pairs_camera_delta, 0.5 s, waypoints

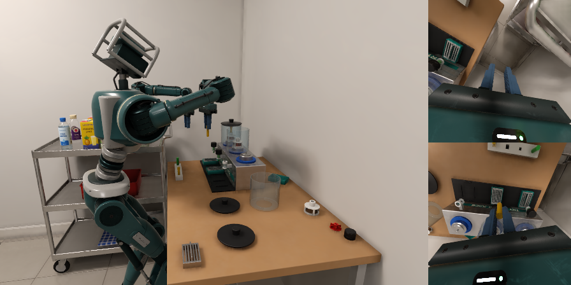R -33 -83 1283, -1 97 25, -51 -22 83, 13. L -171 -107 1575, -1 97 24, -50 -21 84, 22. Base. Camera 504, 0 -97 -25

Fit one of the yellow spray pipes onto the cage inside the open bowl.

R: position x=+102 y=-65 z=-4 rotation rx=+0.0 ry=+0.1 rz=-0.2 grip=-5 | L: position x=+0 y=+0 z=+0
